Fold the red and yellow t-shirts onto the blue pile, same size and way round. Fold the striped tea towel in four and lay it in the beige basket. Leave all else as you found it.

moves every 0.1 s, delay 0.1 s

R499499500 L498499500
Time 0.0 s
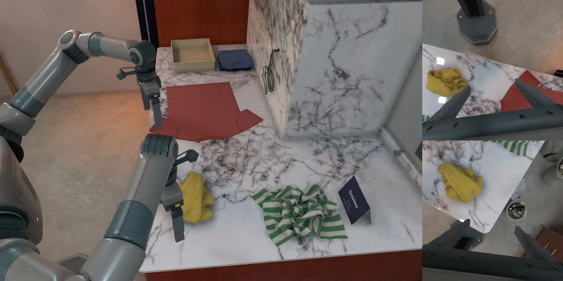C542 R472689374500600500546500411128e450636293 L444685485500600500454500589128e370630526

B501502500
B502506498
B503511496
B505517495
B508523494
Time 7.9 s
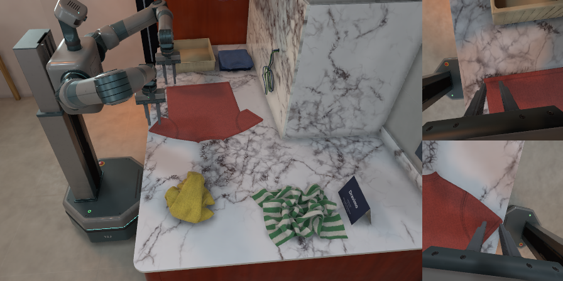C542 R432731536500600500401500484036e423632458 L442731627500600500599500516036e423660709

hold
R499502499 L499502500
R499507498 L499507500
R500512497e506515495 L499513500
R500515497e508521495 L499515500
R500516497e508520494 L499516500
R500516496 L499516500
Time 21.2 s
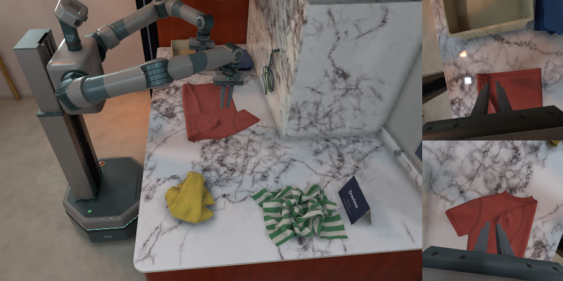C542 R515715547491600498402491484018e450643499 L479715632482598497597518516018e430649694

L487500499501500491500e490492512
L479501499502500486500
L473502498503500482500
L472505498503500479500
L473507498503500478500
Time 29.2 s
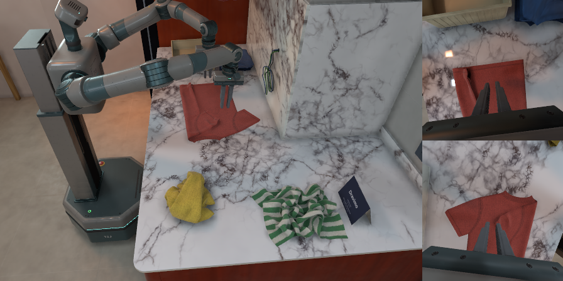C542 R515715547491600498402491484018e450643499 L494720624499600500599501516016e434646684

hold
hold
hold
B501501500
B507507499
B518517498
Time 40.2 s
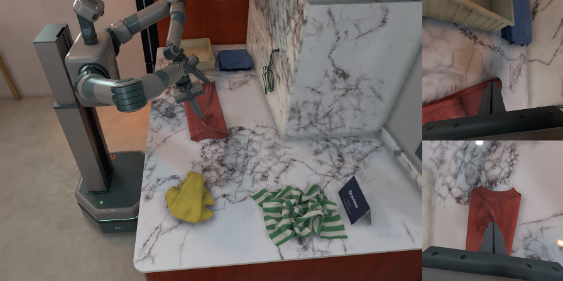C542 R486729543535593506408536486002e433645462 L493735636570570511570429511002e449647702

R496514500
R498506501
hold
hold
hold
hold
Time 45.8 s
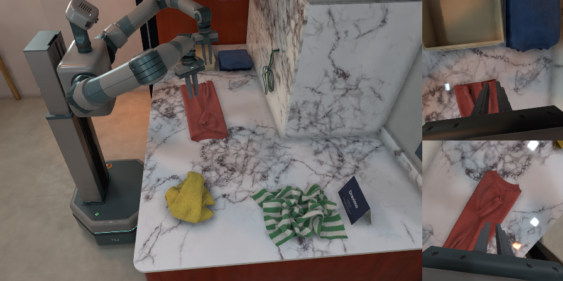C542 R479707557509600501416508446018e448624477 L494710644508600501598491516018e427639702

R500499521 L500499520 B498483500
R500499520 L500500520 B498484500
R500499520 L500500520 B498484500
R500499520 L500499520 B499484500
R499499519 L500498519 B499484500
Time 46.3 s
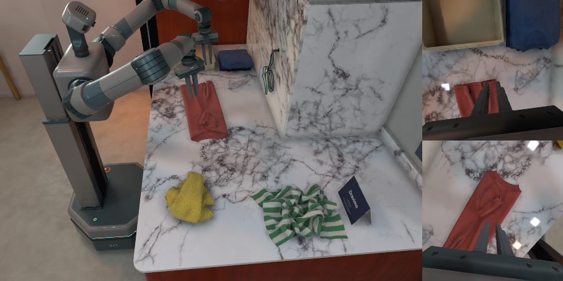C542 R479707557509600501416508446018e451624476 L494710644508600501598491516018e423642698

R500500518 L500499518 B498485500
R500500517e505499519 L500499517 B498486500
R499499517 L499499517 B498486500
R500499516 L499499516e496501504 B498487500
R500499515 L500499515 B499488500
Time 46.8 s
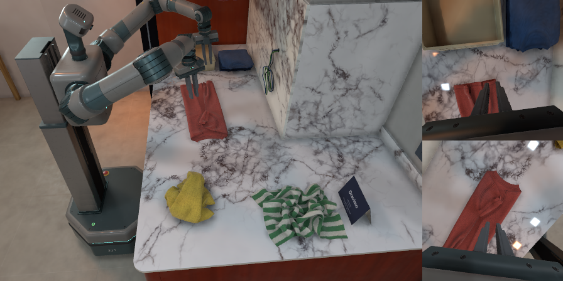C542 R479707557509600501416508446018e452623476 L494710644509600501598491516018e420643694

R500499513 L500498513 B499489500
R500500512 L500499513 B499490500
R499499511 L499499511 B499491500
R499499510 L499498509 B499492500
R499499508 L499499508 B499493500
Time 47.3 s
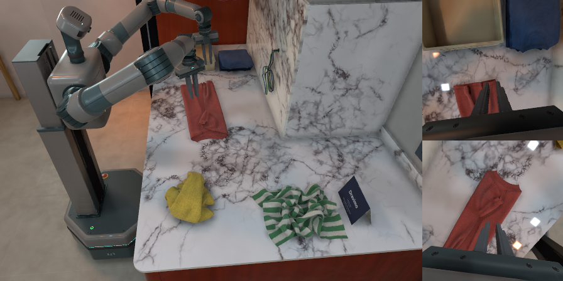C542 R479707557509600501416508446018e454623476 L494710644509600501598491516018e417644691

R499499506 L499499506 B499494500
R499499505 L499499505 B499496500
R499499504 L499499503 B500497500
L499499502
L500499501
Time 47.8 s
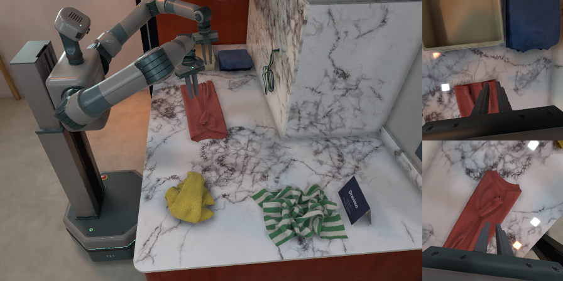C542 R479707558509600501416508446018e454623476 L494710644509600501598491516018e416645689

hold
R499499499
hold
hold
R499500500500500500516 L499499499500501500516
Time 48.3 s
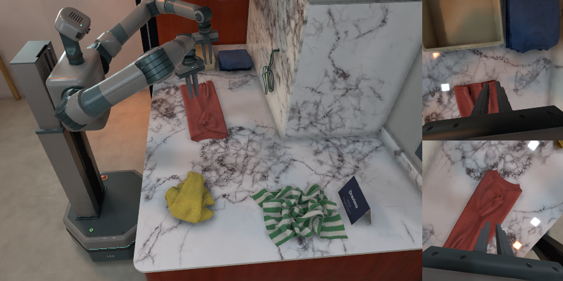C542 R479707558509600501416508446018e454623476 L494710644509600501598491516018e417645689

R497501505500497499500 L499501498500504500500
R495503512499494499500 L499502497500508500500
R492506522498489498500 L499505495501514501500
R491508529498486498500 L499507494501519501500
R490510534498483497500 L499508493501522501500
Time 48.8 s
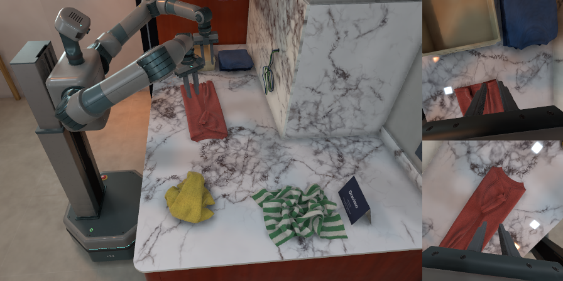C542 R477709564510599500423508437034e455624482 L494712643508600500600492501034e418646689

R489511535498483497500 L499508493501523501500
R489510536498482497500e504506537 L499508493501524501500e507505497
R488510536498483497500 L499508493501524501500
R489510535498483497500 L499509493501524501500
R489511535498483497500 L499509493501523501500
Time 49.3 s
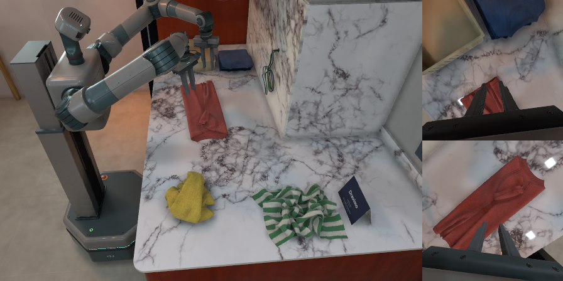C542 R472714580515599500442508419034e457626498 L495716641506600499594494467034e420649689

R489511535498482497500 L500509493501523501500
R489510536498482497500 L500508493501523501500
R488510536498482497500 L499508492501524501500e507506496
R489510536498483497500 L499508492501524501500e507505496
R489511535498483497500 L499508493501524501500e507505496
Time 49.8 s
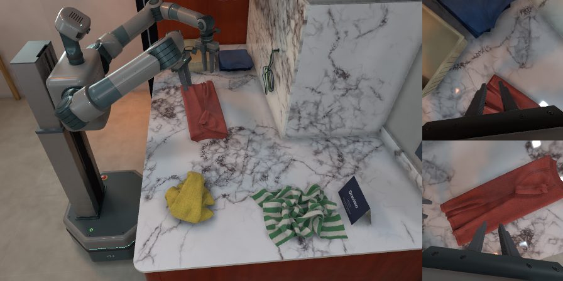C542 R468719596518598500465507406034e457631513 L495720638504600499577496436034e422651688

R489510536498483497500 L499509493501523501500e508508496
R489510536498482497500 L499509493500523501500e506507497
R489510536498482497500 L499509493500523501500
R489510535498482497500 L499508493501523501500
R488510535498483497500 L499508493501523501500
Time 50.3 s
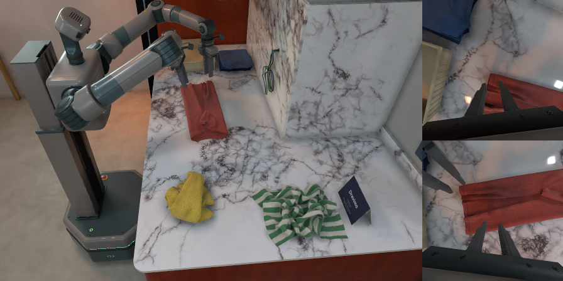C542 R464724612522598502491504400034e454636528 L495724636502600499550498413034e425654686

R489510535498483497500e490513535 L499509493501524501500
R489510535498483497500 L500508493501523501500
R491509530498485497500 L500507494501520500500
R492506523499489498500 L499505495501515500500
R495503513500493499500 L499503496500509500500
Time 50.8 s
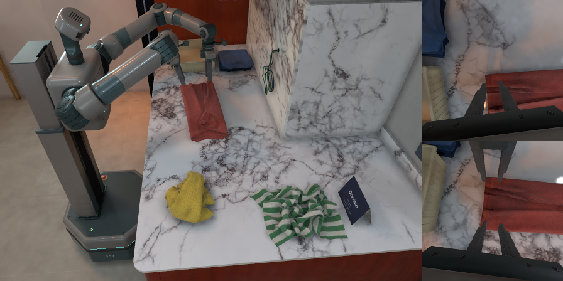C542 R460728626525597504514500401034e450640541 L495728634500600500521500402034e427657685

hold
hold
hold
hold
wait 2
R499499498
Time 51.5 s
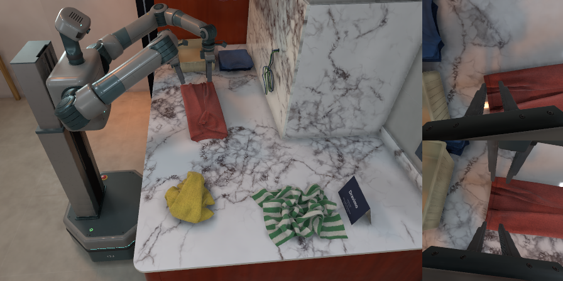C542 R459729628525597505517500402034e450641542 L495729633500600500517500401034e427657685

R499499497 L499498498
hold
hold
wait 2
R500502499 L499502499
R500506500 L499506499
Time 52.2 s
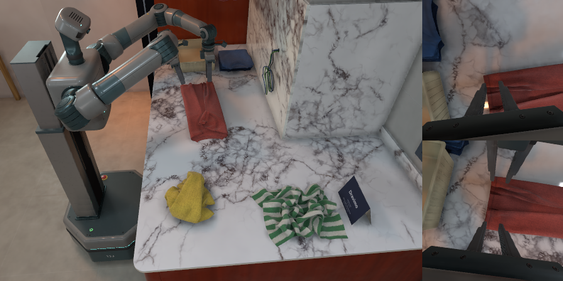C542 R459729627525597505517500402034e450641542 L495729633500600500517500401034e428657685

R501512500 L499512500e503505499
R502515501 L499517501e502506500
R502518501 L499519501
R502518501 L499519501
R501515500 L499516501
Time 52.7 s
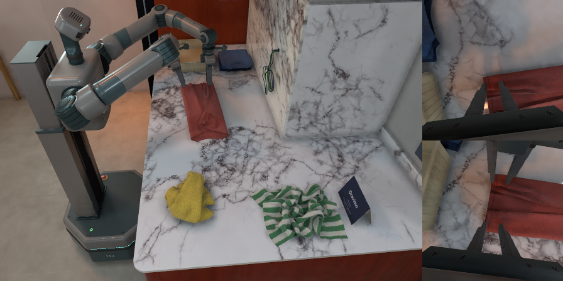C542 R460736628525597505517500402034e451645543 L495736633500600500517500401034e428660685

R501511500 L500512501
R500506500 L500507500
hold
L499503499
hold
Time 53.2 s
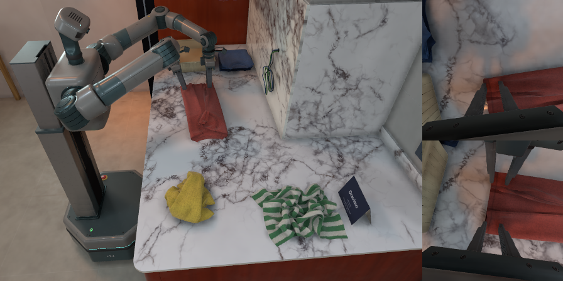C542 R461738628525597505517500402034e451647544 L495738634500600500517500401034e428661686

hold
R499502500500500500494 L499503499500500500494
hold
R499502499500500500494 L499502499500500500494
hold
R500502499500500500494 L499502499500500500494
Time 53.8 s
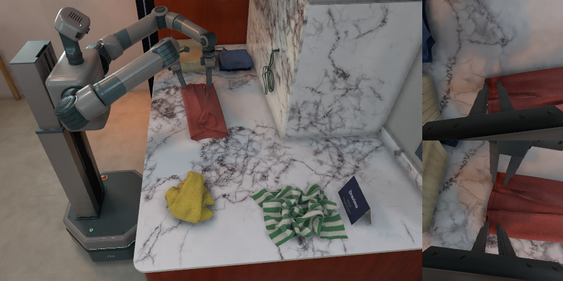C542 R460738628525597504517500402023e451647544 L495738634500600500517500401023e428661686

hold
R500502499500500500494 L499503499500500500494
hold
R499502499500500500497 L499502499500500500496
hold
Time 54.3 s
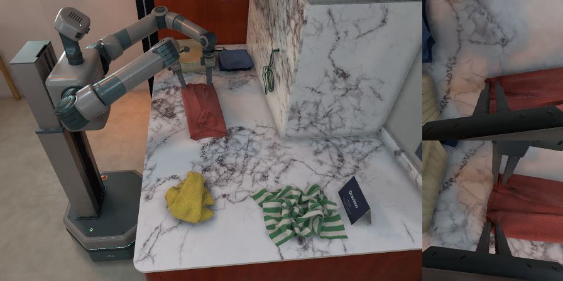C542 R461738628525597504517500402008e451647544 L495739634500600500517499401009e428661686

R499502500500500500497 L499502499500500500497
hold
R499501499500500500497 L499502499500500500497
hold
hold
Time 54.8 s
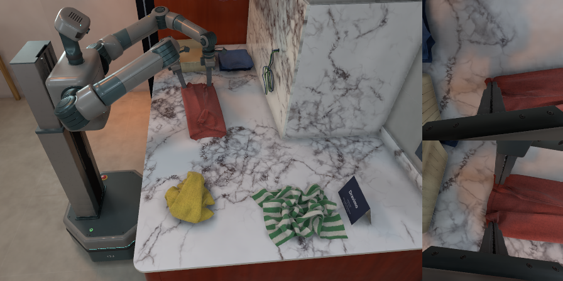C542 R461738628526597504517500401003e451647544 L495738634500600499517499401002e428661686

R499502499500500500504
hold
L499502500501500500504
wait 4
R500493499501500500490 L499494499501500500490
R500483497502500500500 L499484497
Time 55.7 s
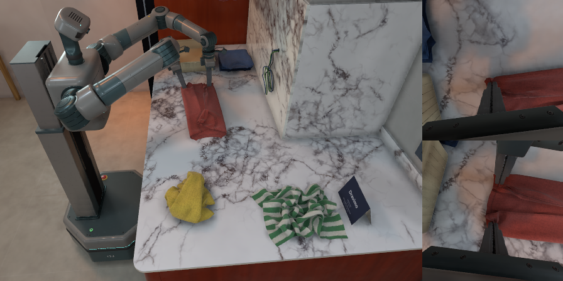C542 R461738628525597504517500401003e451647544 L495738634500600500517500401002e428661685

R500470494504500499500 L500470494503501499500
R500459490505501499500 L500458490504501498500e504477489
R500454486505501499500 L500453485505501498500e505472485
R501454483505501499500 L501453482505500499500
R503457478505500499500 L503456478505500499500
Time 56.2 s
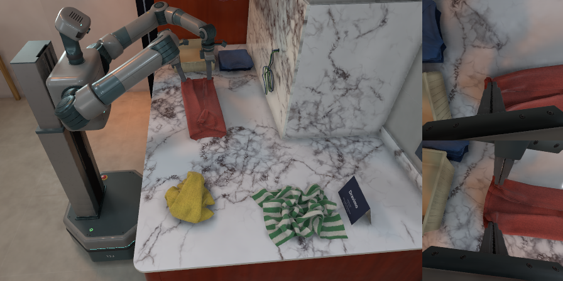C542 R461722624527596510516506402003e452637535 L496723630502600505516505401002e429652681

R504459473505500499500e503474462 L504458474504500499500
R504461468505500499500 L504461469505501498500
R504464465505501499500 L504464465505501498500
R505467462505501499500 L504466462505501498500
R506470460505501499500 L505470460504500498500e516479462
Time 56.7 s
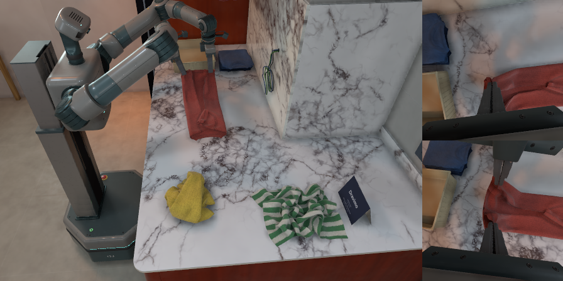C542 R464706611529594518516514402003e453626516 L498706617504599512516511402002e435642669

R506473458504500499500 L506473458504500498500e516480460
R506477456504500499500 L506477457504500498500e516482458
R506480455504501499500 L505480455504501498500e516485456
R506483453504501499500 L506483453504501498500e516488454
R506487452504501499500 L506486452504501498500e516490451
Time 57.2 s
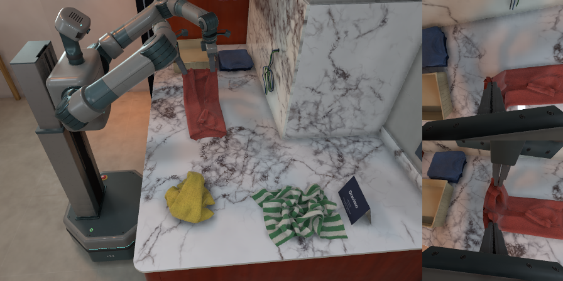C542 R467697593531592524516520403003e454621493 L501697599507598518516517403002e441634651

R506490451505500499500 L507489452504501498500e516493450
R507494451505500499500 L507493451504500498500e515495449
R507497451504500499500 L507497451504500498500e515498448
R507501451504501499500 L506501451504501498500e514501447
R507504452504501499500 L506504452504501498500e512504447
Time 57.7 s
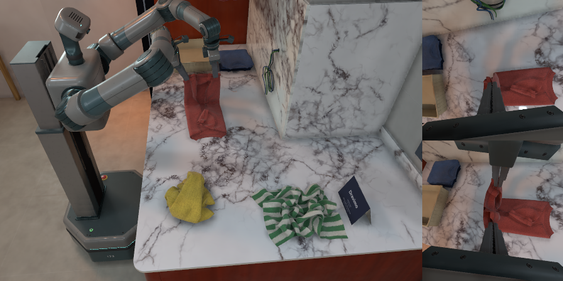C542 R470694572532590530516526405003e453624468 L505694578509597524515523404002e448631630

R507507453505501499500 L506507453504501498500e511507447
R506509453505501500500 L506509454504501498500e510509446
R506514454505501499500 L506513455504501498500e509512446
R506518455504500499500 L506518456504500498500e507515447
R506523458504500499500 L506522458504500497500
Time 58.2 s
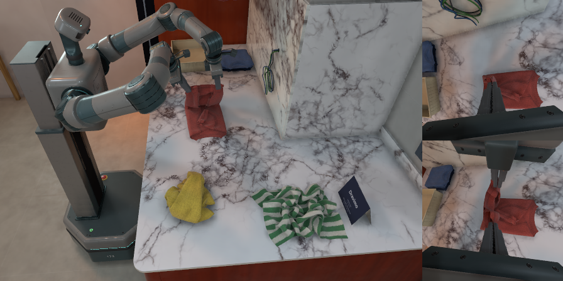C542 R474699551534587537515533407003e448633443 L508699558511595530515528405002e451634607

R505526461504501499500 L505526461504501497500
R505530464505501499500 L505530464505501497500
R504532468505501499500e486535459 L504531468504501498500
R502523478 L502523478503501498500
R500511489 L500511489
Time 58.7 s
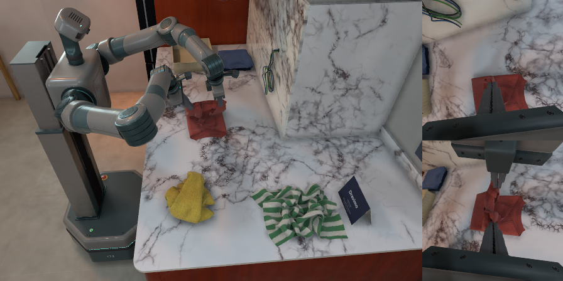C542 R477712536535583542515540409003e443647424 L511711542514592536515534407002e453643589

L499502498500500499500
hold
R499499502
hold
hold
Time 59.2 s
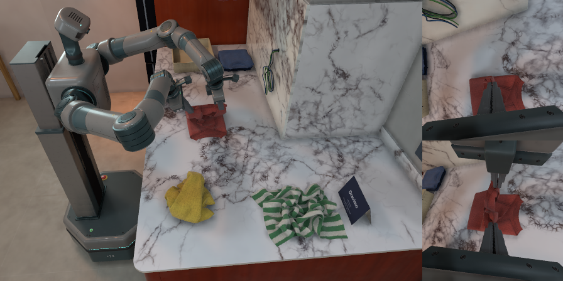C542 R477713535535584542515540409003e443648424 L511712541514592536515534407002e453644588

L498499501
R499499502 L498499503
R500499503
hold
hold
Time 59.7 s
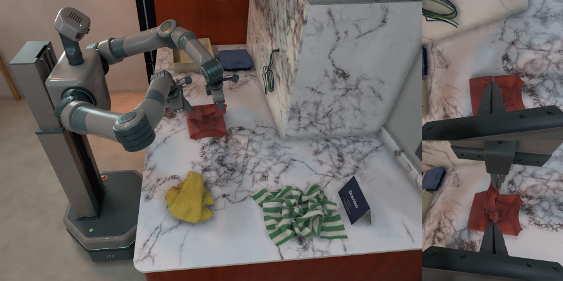C542 R477713536535584542515540409003e443648424 L511712542515592536515534407002e454644588

hold
hold
R498506498503500500500 L499506498502501499500
R499513495507500500500 L500514495505501498500
R500524489512500501500 L500525491508502497500
R501532485515499502500 L501532487511503495500e497522464
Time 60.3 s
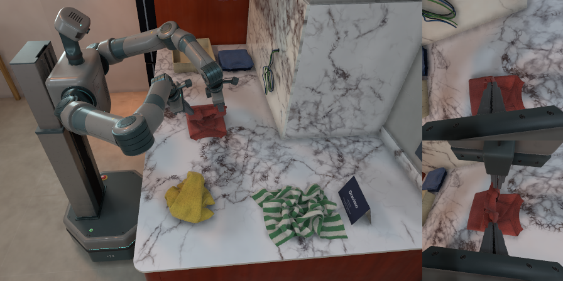C542 R477716534535581548515546412003e441654419 L511717540516590540515538409002e454646584

R500538483517499503500 L501537486512503495500
R500538484517499503500 L501536486512503494500
R500532487515500502500 L501532488510503495500
R500524491512500501500e479527480 L501524492508502496500e497531474
R499514495 L500514496505501497500e499524486
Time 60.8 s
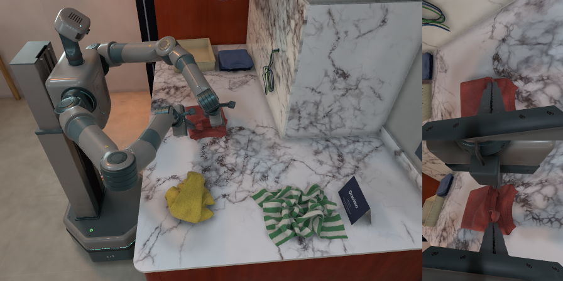C542 R478731528531569565513565425003e430673404 L512731534524581553514551415002e452658570

hold
hold
hold
hold
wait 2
R499499502
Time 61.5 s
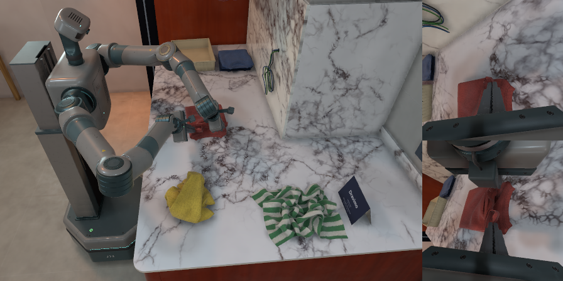C542 R478733527531567567513567427003e428674403 L512733533525580555515553416002e452661569

hold
hold
hold
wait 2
R498498499500500500518 L498498498498500500518
R497496497 L498495496496500500500
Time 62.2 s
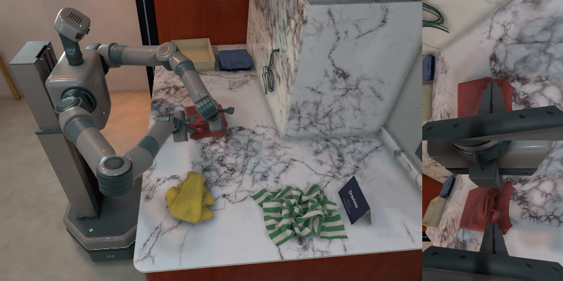C542 R478733527531567567513567427010e428674403 L512733533525580555515553416016e452661568

R496491494 L498490494494500499500
R495485492499500500500 L497484495492500499500
R496478491495499501500 L496475499489500499500
R496472491489498502500 L495468504486499501500
R497468494484496503500 L495465510484498502500
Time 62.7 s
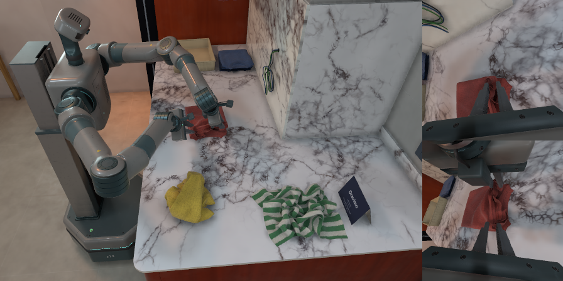C542 R477727523530571564513563424021e425670402 L511726531526586544515541410020e454654577

R497468496482497504500 L495466514483496503500e505475544
R499474498486504506500 L494474516486490502500
R499481499491512508500 L494482516490484500500
R500488500494518509500e513475517 L494489515492480500500
R502491500495520509500 L495491516494478499500
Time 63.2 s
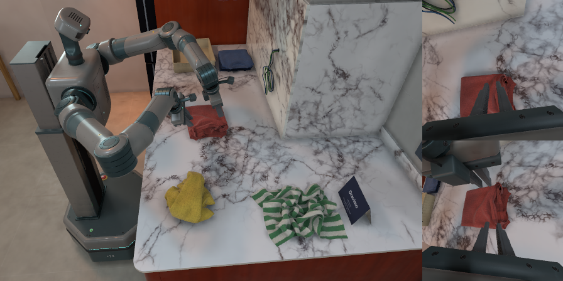C542 R476717522527584547500549413021e432657409 L509716537519593530530524408020e455646592

R504492501496520509500 L495492518494477499500
R505492502496520509500 L495493519494477499500
R506492502496520509500 L495493519494477499500
R506493502496521509500 L495494520494477499500e501497518
R508493502496521509500 L495495520494477499500e501497520
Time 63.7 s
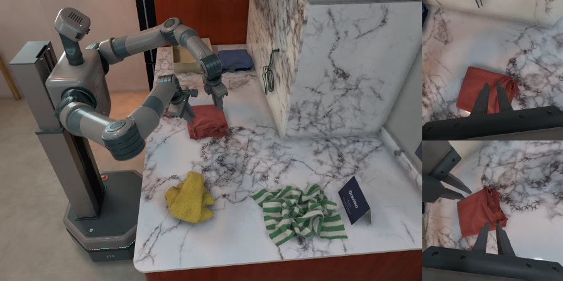C542 R479714522527590534468542415021e437648418 L508713545511596526560515421020e456644600

R509494502496521509500 L495495521493477499500e501497522
R510494503496520509500 L495495522493477499500e501498524
R512495503497520508500 L495495523494477499500
R513495503497521508500e513485525 L495496523494477499500
R514496503496521509500 L495496523494477500500
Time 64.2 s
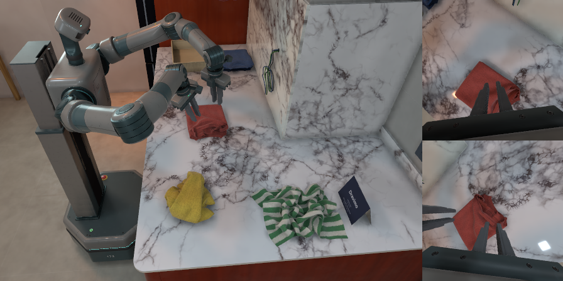C542 R484712523523595521438531428021e443641428 L506711554505598520584507445020e455642612

R515495504496521509500 L496496524493477500500
R516496504496520509500 L496497525493477499500
R517496504496520508500 L496497526494477499500
R518497504496520508500 L495497527494477499500
R520497505496521508500 L495497527494477499500e494498532
